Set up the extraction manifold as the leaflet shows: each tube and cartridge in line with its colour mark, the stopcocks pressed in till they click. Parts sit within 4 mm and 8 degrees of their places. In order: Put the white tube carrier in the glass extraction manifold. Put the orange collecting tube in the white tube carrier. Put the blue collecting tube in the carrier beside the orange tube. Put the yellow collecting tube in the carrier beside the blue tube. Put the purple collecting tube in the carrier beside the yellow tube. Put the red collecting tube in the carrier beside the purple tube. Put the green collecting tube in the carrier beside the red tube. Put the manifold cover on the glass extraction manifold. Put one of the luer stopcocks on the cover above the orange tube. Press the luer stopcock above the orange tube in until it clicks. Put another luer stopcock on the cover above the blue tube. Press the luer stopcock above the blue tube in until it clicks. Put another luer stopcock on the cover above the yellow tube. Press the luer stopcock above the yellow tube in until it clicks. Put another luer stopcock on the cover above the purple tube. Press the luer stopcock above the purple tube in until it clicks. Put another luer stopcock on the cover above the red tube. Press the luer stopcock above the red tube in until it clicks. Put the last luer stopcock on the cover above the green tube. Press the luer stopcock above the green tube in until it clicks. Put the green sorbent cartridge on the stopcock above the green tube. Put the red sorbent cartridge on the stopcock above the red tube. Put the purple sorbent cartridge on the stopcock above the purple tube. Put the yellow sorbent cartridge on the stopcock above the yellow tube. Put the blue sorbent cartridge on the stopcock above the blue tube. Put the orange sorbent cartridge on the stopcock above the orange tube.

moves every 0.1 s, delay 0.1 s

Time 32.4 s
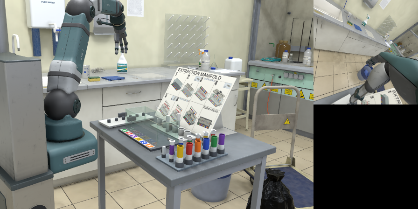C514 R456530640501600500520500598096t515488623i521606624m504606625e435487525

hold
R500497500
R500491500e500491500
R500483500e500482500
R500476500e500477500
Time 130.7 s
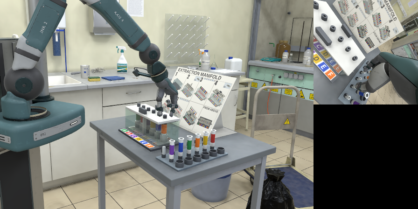C514 R515578520499597475577517562024t515518625i516571625m506544573e433464489

R493519463496496484500
R494522472496496487500
R496523483497497491500
R499517492498498494500
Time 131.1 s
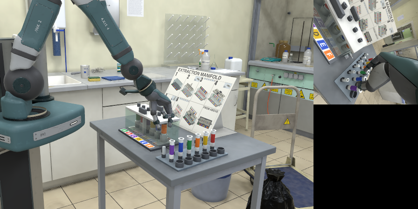C514 R512585505522593471575503566022t516521624i516572625m506544574e431463485

R500509496
hold
hold
hold
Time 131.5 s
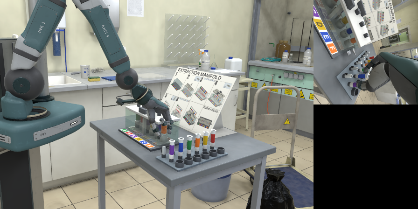C514 R512590503528591470574500568022t516521625i516572625m506544574e435464485

R499508500t500505500i500496500
R499517500
R499523500t499505500
R500524500t499505500i499496500
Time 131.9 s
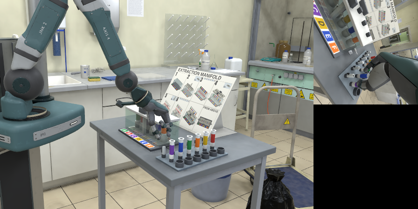C514 R512593503528591470574500567018t516524625i516570625m506544574e438466486

R500523500i499496500
R500520500t500505500i499496500
R500512500t500505500i500495500
R499505500i500495500
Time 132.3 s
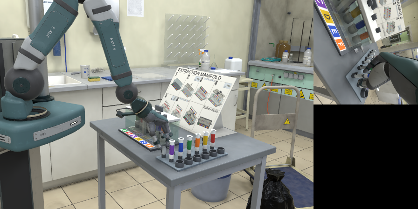C514 R512602503527591470574500567011t515529625i515566625m506544574e447471488

R499500500t500505500i501495500
Rt500505500i501495500
Rt500505500i501495500
R500498500t500503500
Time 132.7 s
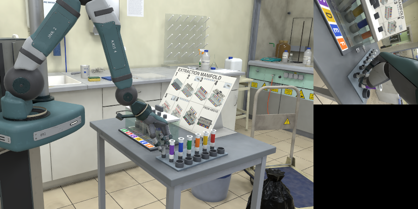C514 R512604503528591470574500567003t515535625i516560626m506544574e448472489

R500490500t500504498i500496498m500500499
R500480501t501508497i501492497m500500497
R501470507500498500500t501511496i501490496
R502463516500496500500m500500497
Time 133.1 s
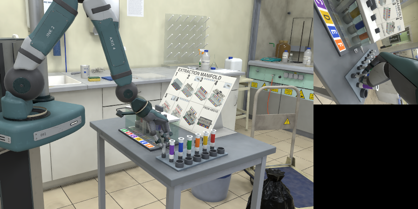C514 R512599503528591470574500568000t515536624i516559625m506544573e444469488

R503460527500494500500m500500497
R503462535500492500500t500506498i501493498m500500497
R503465542500491500500t500503499i500496499m500500497
R501469545500490501500t501504499i501495499m500500497
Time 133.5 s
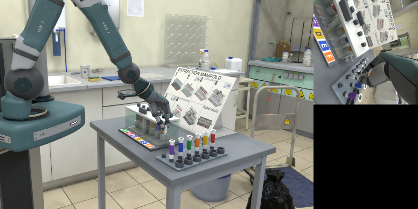C514 R513584513530591472568500573000t515537624i516559625m506544570e431463487

R499473546500490500500m500500497
R497478545500491500500t500506498i501494498
R496489537501493500500t500507498i501493498m500500498
R497499526501495500500t500506498i501494498m500500498
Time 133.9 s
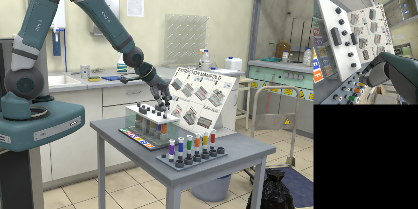C514 R514572531533591476557500582000t516536624i516559626m506544566e426462489

R498503514500497500500t500505499i500496499
Rt500504499m500501500
R498500501m500500501
hold
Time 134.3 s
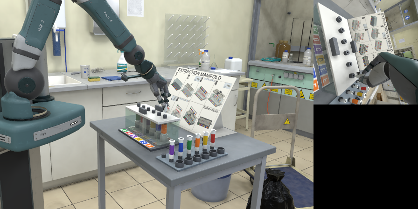C514 R513572538534591478553500585001t515536624i516559626m506544565e427462491

Rm500499501
hold
R500500500502501499500
R499501499504502498500
R499503499504502497500
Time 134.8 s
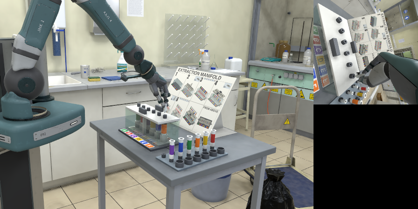C514 R513572538535591479553499585000t515536624i516559626m506544566e426462491

R500505499
R500508499
R500510500
R500508500
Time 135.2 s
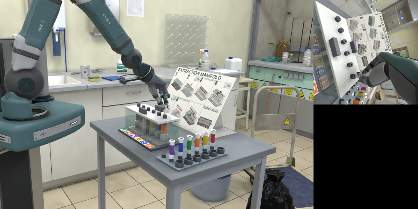C514 R513574538537591481555495583000t515536624i516559626m506544566e427463491

hold
hold
hold
Rt500502499i501497499
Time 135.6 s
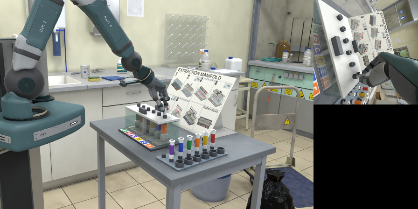C514 R513576538537591481555495583000t515536624i516559626m506544566e429463492

Rt500499500i500499500
Rt500498500i500502500
Rt500496500i499505500
Rt500493500i499507500m500500502
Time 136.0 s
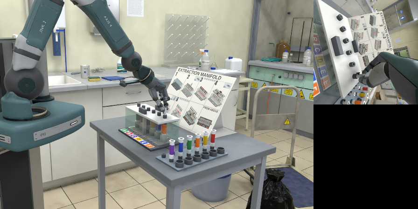C514 R513576538537591481555495583002t515535624i516560626m506544566e429463492

Rt500494500i499505500m500500505
hold
Rm500500505
R499501500
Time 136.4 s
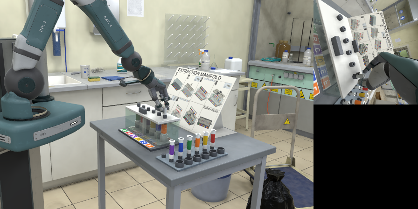C514 R513576538537591481555495583011t515529624i515566626m507543570e429463492

R497503501500500501500i500499500
R495504502m500500502
R495504501499499502500
R494503500
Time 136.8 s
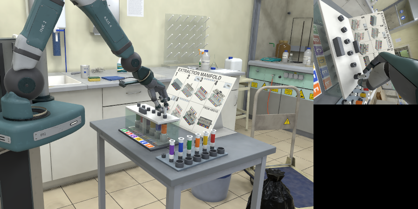C514 R512577538536591481555495584012t515528624i515566626m507543573e429463492

R494502499
R493500498500500501500
R493499497500500502500
R494499497
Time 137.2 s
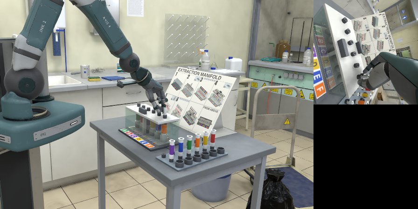C514 R509578538535592481554497584012t515528624i515565626m507543574e428463492

R496500496499500501500
R497500495499501501500
R497500494
R497500494500502501500
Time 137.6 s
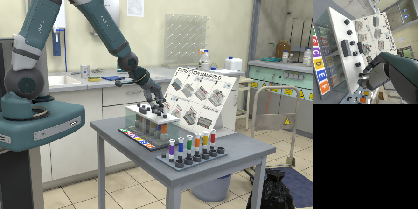C514 R507578536533592480555499584012t515528624i515565626m507543574e426462491

R499500494
R500500496499501501500
hold
R500499500
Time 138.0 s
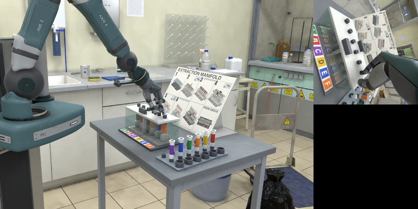C514 R506578534531593479556500583012t515528624i515565626m507543574e426462490

hold
hold
R500499501500500500500
R500496502
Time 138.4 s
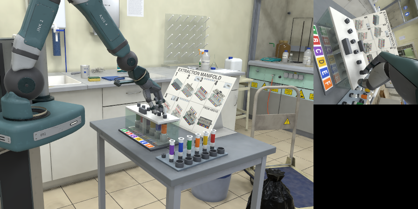C514 R506578534531593479556500583012t515528624i515565626m507543574e426462490

R500491502
R500487502
R502487501
R505489499
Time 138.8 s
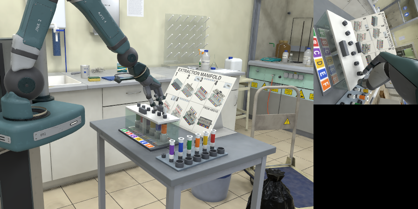C514 R507574535531593479556500583012t515528624i515565626m507543574e424461489

R510494498500501500500
R511498498500502500500
R508502499
R503503499
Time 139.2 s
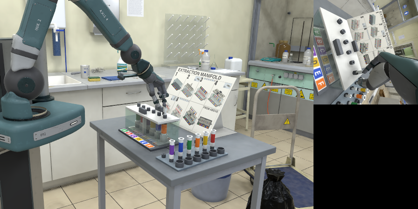C514 R510572534530593479557500582012t515528624i515565626m507543574e424461489

R500504499
R500505500
hold
hold
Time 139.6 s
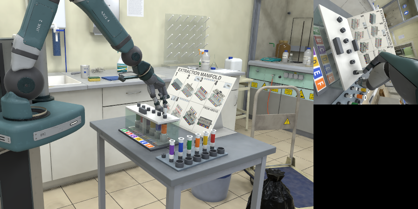C514 R511573534531593479557500582011t515528624i515565626m507543574e425462490

hold
R499504499
R498507499
R498510499
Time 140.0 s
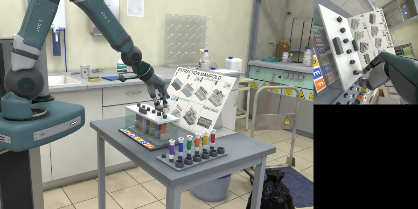C514 R511573534531593479557499582011t515528624i515565626m507543574e425462490

R499512499i500501499
R499512499
Ri500502500
hold
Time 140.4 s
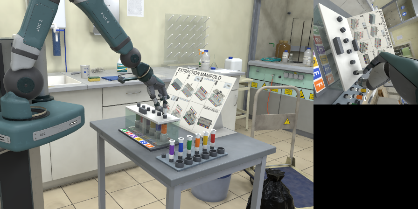C514 R511574534533592480558498582011t515528624i515564624m507543574e426462490

hold
R498506498t500493500i500511501
R498500498i500512502
R498495498i501513501
R500490499i501511501
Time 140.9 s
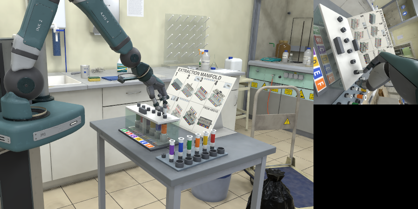C514 R510574534531593479558499582018t515524624i515568624m507543574e425462490

R504488494500501500500
R508490487500503500500i499499500
R512502477500506501500i499495500
R515515470500508501500i499494500
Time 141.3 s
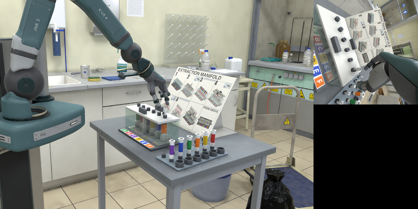C514 R511570531531593478559500581025t515521624i516578625m507543574e423461488

R517525465500509500500i500496500
R516527464500509499500
R513529466500508500500
R510528471499507500500
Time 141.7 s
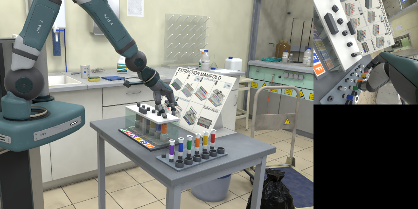C514 R517578518527593475569500573022t515521624i515573625m507543574e430463488

R507525479
R504519487500503500500
R501511494
hold
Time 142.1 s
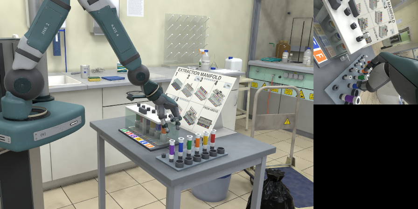C514 R520589510525593472574500568022t515521624i515573625m507543574e439467488

hold
hold
R500509499t500504500i500495500
R500518499
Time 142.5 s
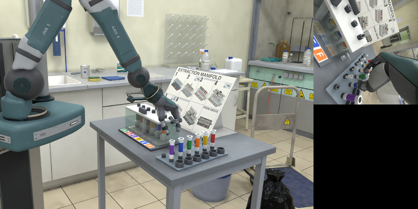C514 R521590509525593472574500567022t515521624i515572625m507543574e440467488

R501523500t500504500i500495500
R500524500t500504500i500495500
R499523500t500504500i500495500
R499520500t500504500i500495500
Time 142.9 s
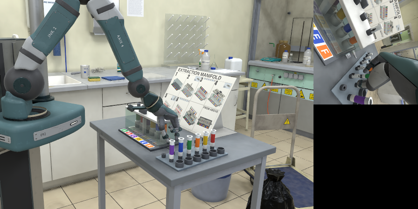C514 R520599509525593472574500567014t515526624i515566626m507543574e447471490

R500512500t500504500i500494500
Rt500504500i501494500
Rt500504500i501494500
R500500500t500504500i501494500
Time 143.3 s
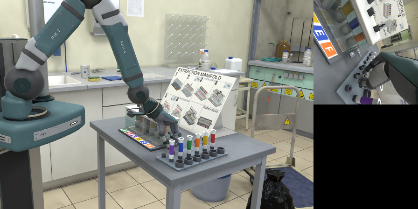C514 R520604509525593472574500567006t515530624i516559626m507543574e451474491

Rt500504500i501494500
R500499500t500501500i500498500
R500491500t500504499i500495498m500500499
R500481500t501508497i501491496m500500497
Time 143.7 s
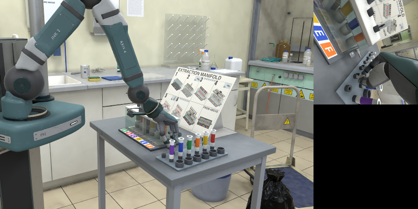C514 R521603509525593472574500567003t515532625i516557626m507543574e451474491

R499469501500499500500t501511497i502489496
R498461504t501510497m500500497
R498455509500498500500t501511497m500500497
R497453515500496500500i502489496m500500497
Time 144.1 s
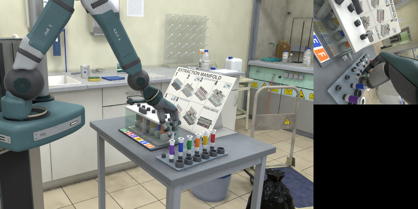C514 R520590510525593473573500568001t515533624i516555626m507544571e442468489

R495454523500494500500m500500497
R492459529500493500500
R489465536500491500500t501507498i500493497m500500497
R487471541500490500500t502508498i501492497m500500497
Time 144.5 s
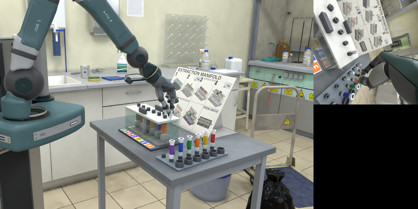C514 R518571520528593475567500574000t515534624i517555625m507544568e427462486

R484478545500489500500t502507498i500493498m500500497
R481486546500489501500t502508498i501492498m500500497
R480501543501490501500t502509498i501491497m500501498
R482515537501492500500t502510497i502489496
